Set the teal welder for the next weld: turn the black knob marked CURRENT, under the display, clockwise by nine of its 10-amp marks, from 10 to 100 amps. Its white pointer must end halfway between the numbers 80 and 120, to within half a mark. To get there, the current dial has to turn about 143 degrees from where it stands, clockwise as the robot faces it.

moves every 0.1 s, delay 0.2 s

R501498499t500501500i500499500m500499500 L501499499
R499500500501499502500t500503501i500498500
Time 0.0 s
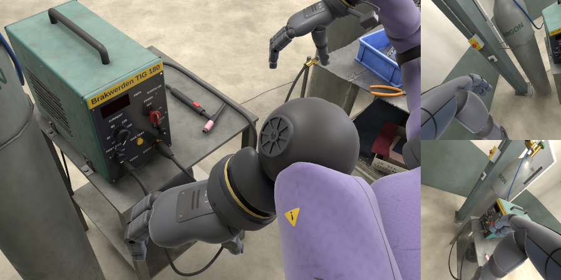C546 R542623424501600500400501503083t517489604i526592607m507592607e611633443 L492600308500600500600500498082t517511604i526408607m507408607e532579237

R496503500501497506500t500507502i500495501m500497501e505509498 Le499501502
R494507501502495510500t500501500i500498500m500498500e511515495
R491510502502494513500t500501500e515519494
R488511502503494515500t500502501i500499500e519518492
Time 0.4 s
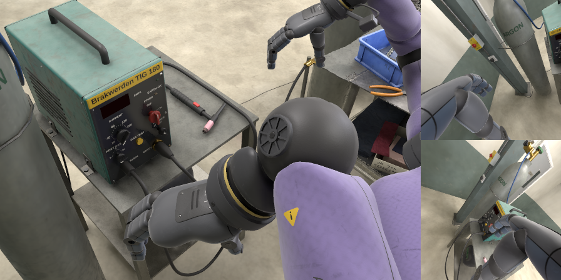C546 R539625425492600502400492499080t517494606i526589607m507589607e614636442 L492600308500600500600500498082t517511604i526408607m507408607e532579237

R486512502503493516500t500500501
R486514502503493517500t500503501
R484516503503493517500t500508501i500496500m500498500
R482515502504493517500t500502501i500498500m500499500
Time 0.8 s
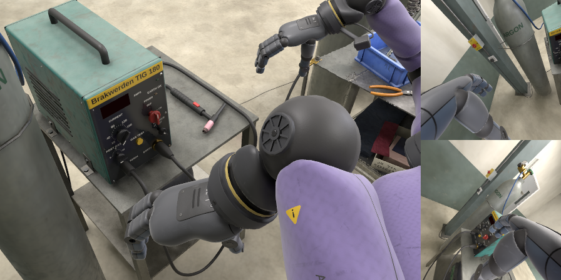C546 R533631426469595503405470488079t517494606i526589607m507589607e622645438 L492600308500600500600500498082t517511604i526408607m507408607e532578236

R482516502504494517500t500509502i500492501m500496501
R481517502504495517500t500498499i500499500m500499500 L502498498
R479518501504495517500t500506500i500494500m500498500
R476519501504496517500t500497498i500498499m500498499e500513495
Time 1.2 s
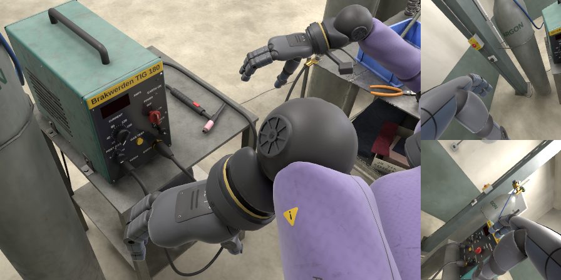C546 R523639427446584504418448477068t517501607i526585607m507585607e627654434 L492600308500600500600500498082t517511604i526408607m507408607e532578236

R474520500505497517500t500502500i500495500m500498500
R471522499505497517500t500510501i500489500m500494500
R469522498506498518500t500502500i500497500m500499500
R468523498506500517500t500506500i500495500m500498500
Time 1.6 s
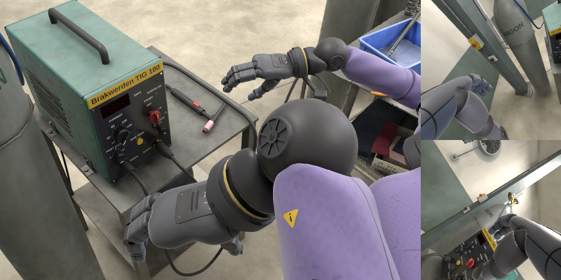C546 R510648427426568505435431468062t517503607i526581607m507581607e626660432 L492600308500600500600500498082t517511604i526408607m507408607e532579237

R468523497506502515500t500495499i500499500
R466523495505504514500t500494499i500499500e473517500
R463524494506506514500t500497500i500498500m500499500e466528493
R462524492507508513500t500497499i500499499e461541482
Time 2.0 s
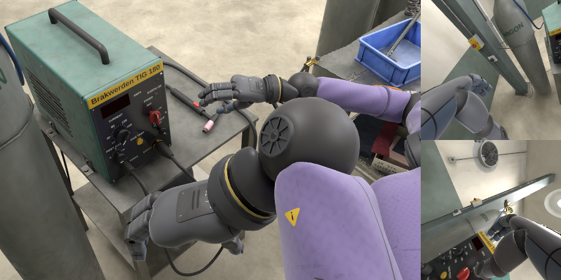C546 R495658426413548512452420464059t517504606i526578607m507578607e617668431 L492600308500600500600500498082t517511604i526408607m507408607e532579237

R465522490506510511500t500501500i500498500e460552468
R469518489505510509500t500509500i500493499m500497499e462549462
R470515488505511508500t500501500i500498500m500499500e462542457
R470515488505513508500t500507500i500494500m500497500e461537452
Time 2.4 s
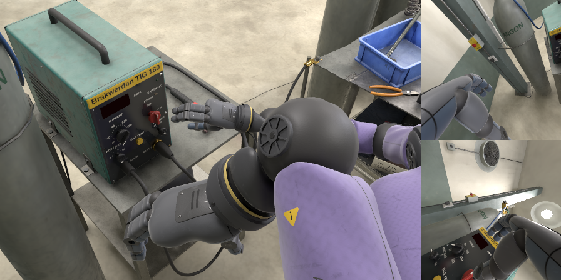C546 R479668423409530528461416462057t517504606i526576607m507576607e601687419 L492600308500600500600500498082t517511604i526408607m507408607e532578236

R471514487505515508500t500500499i500499500m500499500
R473512487505516508500t500502500i500497500m500498500
R477509488506516507500t500498500i500499500
R480507488506516506500t499500500
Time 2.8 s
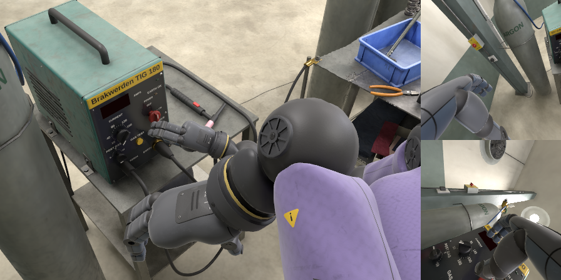C546 R466674418414516549463414464050t517508606i526573606m507573606e585700398 L492600308500600500600500498082t517511604i526408607m507408607e532579237

R484504489505515506500t500500499
R487503490504514506500
R491502493504511505500
R495500494503508503500
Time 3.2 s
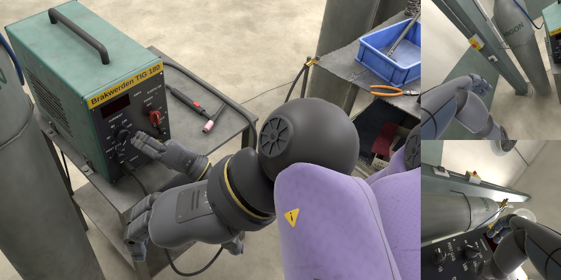C546 R458676414426504568464413466049t517508605i526573607m507573607e573702384 L492600308500600500600500498082t517511604i526408607m507408607e532578237

R498499497
R499499499501502501500t500500501
hold
R501498499
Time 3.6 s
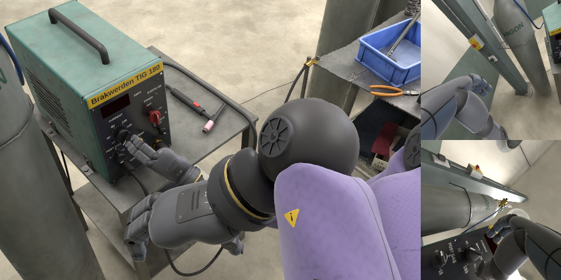C546 R456677413432500573464413466050t517507605i526573607m507573607e570702381 L492600308500600500600500498082t517511604i526408607m507408607e532578237

hold
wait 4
R502497499
hold
hold
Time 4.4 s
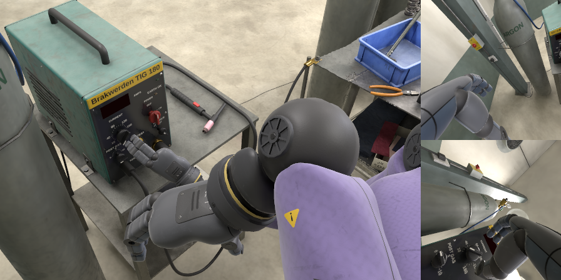C546 R456677413432500573464413466049t517507606i526573607m507573607e570702380 L492600308500600500600500498082t517511604i526408607m507408607e532578237

R500498500
R495498503500499500500
R489498507t500499500
R484499512500499500500t500503500i500497500m500498500
R481498515499498500500i500495500m500495500
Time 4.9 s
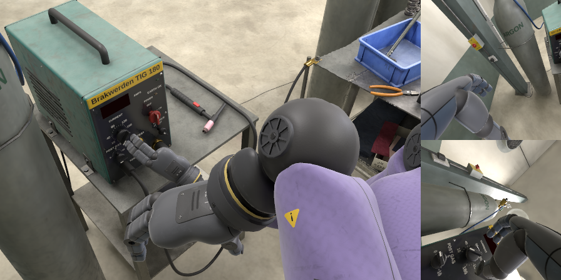C546 R455677414432500573464413466049t517507606i526573607m507573607e568701382 L492600308500600500600500498082t517511604i526408607m507408607e532578237

R484498515i500496500m500496500
R489498511t500509500i500492500m500492500
R494498506t500510500i500488500m500488500
R497498503t500510500i500488500m500488500
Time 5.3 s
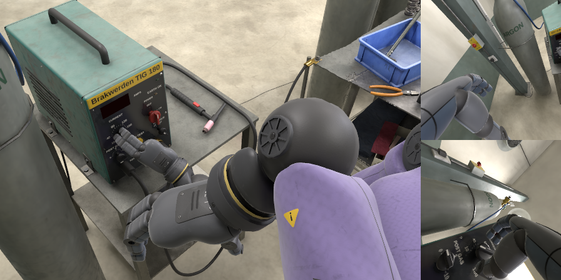C546 R447677420430500572464413466043t517510606i526568607m507568607e561696388 L492600308500600500600500498082t517511604i526408607m507408607e532578237

Rt500511500i500495500m500495500
R500498501t500505499i500497499m500499499
Rt501515496i500491496m500496498
Rt502524492i500484493m500491497
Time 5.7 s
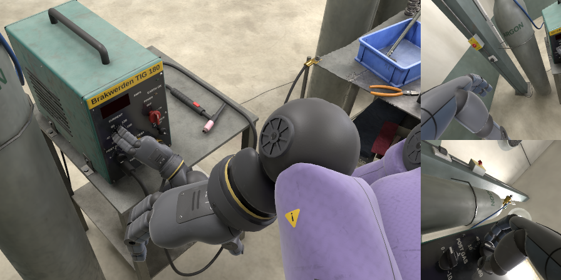C546 R446677421430500572465413466027t517517607i526560607m507560607e560696388 L492600308500600500600500498082t517511604i526408607m507408607e532578237

Rt503527491i500482493m500490497
Rt503528491i500481493m500489497
hold
Rt502527491
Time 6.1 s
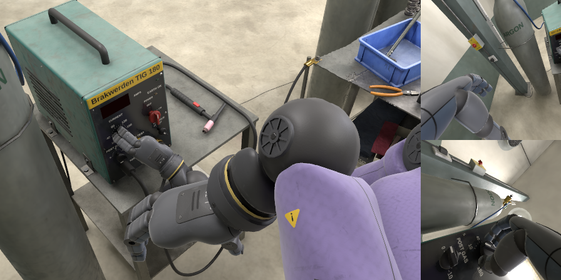C546 R446677421430500572464413466025t517519606i526559606m507559606e560696388 L492600308500600500600500498082t517511604i526408607m507408607e532578237

R500498501499500502500
R500498501494500507500
R500498501488500513500
R500498501481500520500
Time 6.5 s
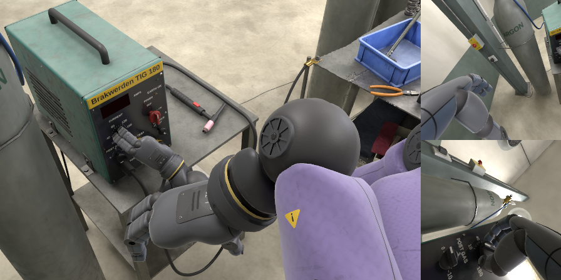C546 R446677421430500572466412467024t517518606i526559606m507559606e559695388 L492600308500600500600500498082t517511604i526408607m507408607e532579237

R499498500476500526500
R499498500472500530500
R499499500470499533500
R499499500469499534500
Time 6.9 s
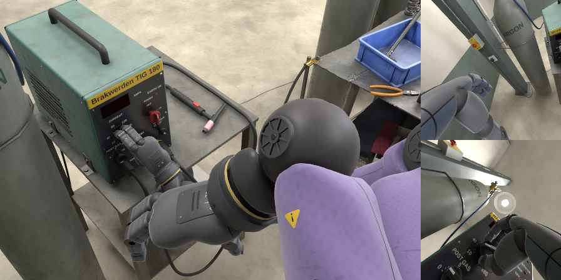C546 R445677421430500572497400497024t517519606i526559606m507559606e550692381 L492600308500600500600500498082t517511604i526408607m507408607e532579237

R499498500468500534500
R499498500468500533500 L501499500
R499498500468499533500
R499498500468499534500
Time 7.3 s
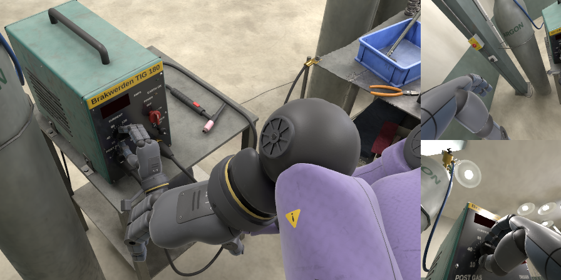C546 R445676421430499572543420541024t516519605i526559607m507559607e538682372 L492600308500600500600500498082t517511604i526408607m507408607e532579237

R499498500468500534500e481475491
R499498500468500534500e487482497
R499498500469499533500e493490498
R499498501472499530500e497495500
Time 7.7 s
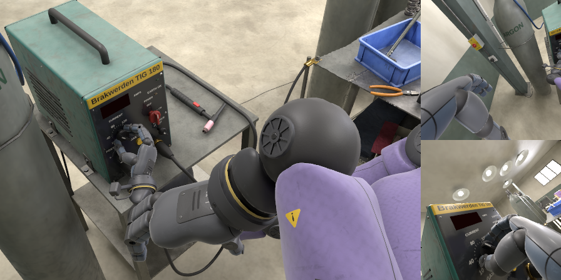C546 R445676421431499572570475567024t516519605i526559607m507559607e531674367 L492600308500600500600500498082t517511604i526408607m507408607e532578237

R499498500477499525500
R499498500483499518500e498498500
R499498500488499513500
R499498500494499507500
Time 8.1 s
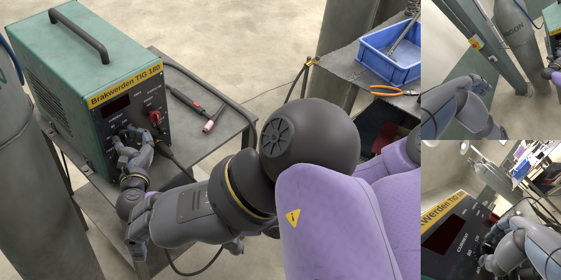C546 R446676421431499572569530566024t517519605i526559607m507559607e531674366 L492600308500600500600500498082t517511604i526408607m507408607e532578237

hold
hold
hold
Rt501513497i500490497m500495498
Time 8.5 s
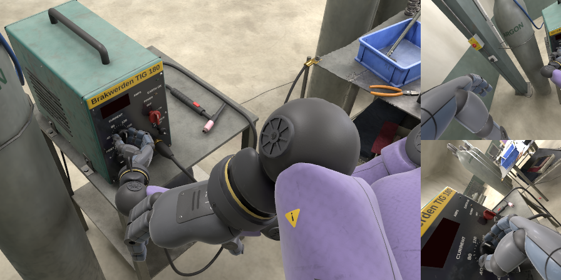C546 R446676421431499572566541563024t517519605i526559607m507559607e531675366 L492600308500600500600500498082t517511604i526408607m507408607e532578237

Rt499500500i500501500m500501500
Rt500498500i500502500m500502500
Rt500496500i500504500m500504500
Rt500493500i500507500m500507500
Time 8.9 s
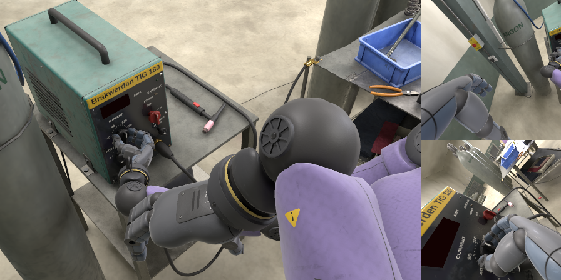C546 R445676421431499572566541563027t517518606i526561607m507561607e531675366 L492600308500600500600500498082t517511604i526408607m507408607e532578237

Ri500507500m500507500
Rt500497500i500504500m500504500
Rt500501500i500501500m500500499
R503498498t500490500i500510500m500510500e499499504
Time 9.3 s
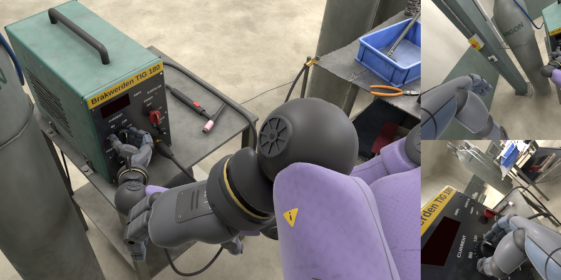C546 R445676421430499572565541564040t517512606i526568607m507568607e531674366 L492600308500600500600500498082t517511604i526408607m507408607e532578237

R506498495t500481500i500522500m500521500e502503504
R511498490t500480499i500522500e507510501 L501499499
R518499483t500485498m500515499e513517497
R524499476e517521497
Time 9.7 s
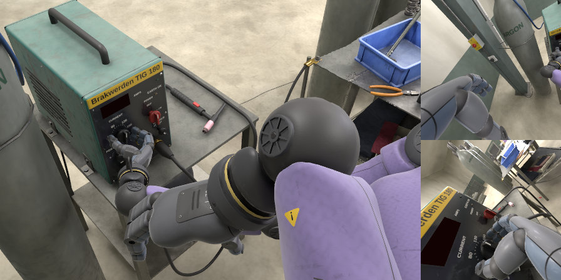C546 R446676420430499572565541564067t517500606i526582607m507582607e533677367 L492600308500600500600500498082t517511604i526408607m507408607e532578237

R528498471e519521499
R526499473i500501500e517517500
R520499479e512512497
R512499487
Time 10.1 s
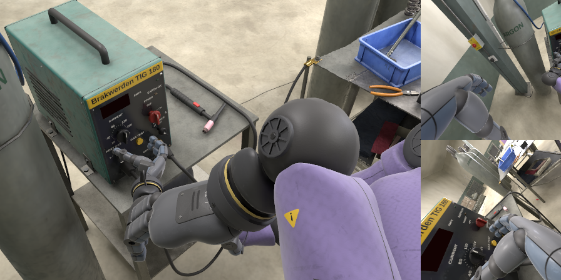C546 R457676409430499572565541564083t517489604i526591607m507591607e542687366 L492600308500600500600500498082t517511604i526408607m507408607e532578237

hold
hold
hold
hold
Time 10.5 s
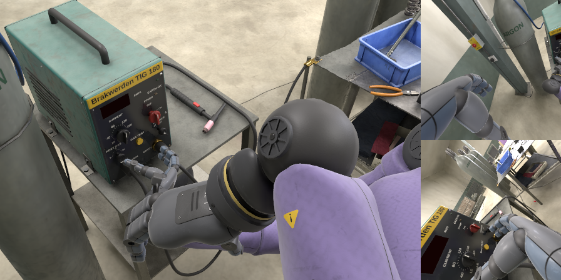C546 R461676405430499572565541564083t517489604i526592607m507592607e544689365 L492600308500600500600500498082t517511604i526408607m507408607e532578237

hold
hold
hold
hold
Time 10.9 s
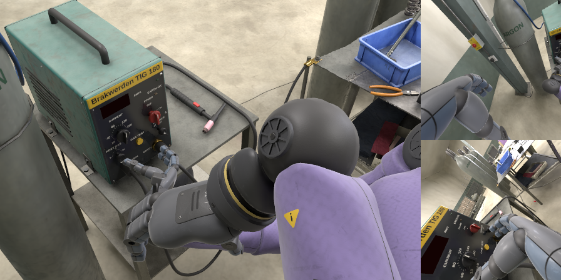C546 R461676405431499572565541564083t517489604i526592607m507592607e544689365 L492600308500600500600500498082t517511604i526408607m507408607e532578237

hold
hold
hold
hold
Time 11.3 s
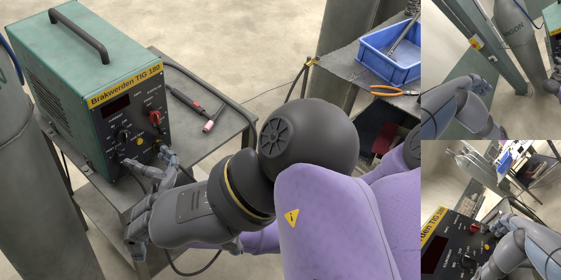C546 R461676405431499572565541564083t517489604i526592607m507592607e544689365 L492600308500600500600500498082t517511604i526408607m507408607e532578237

done
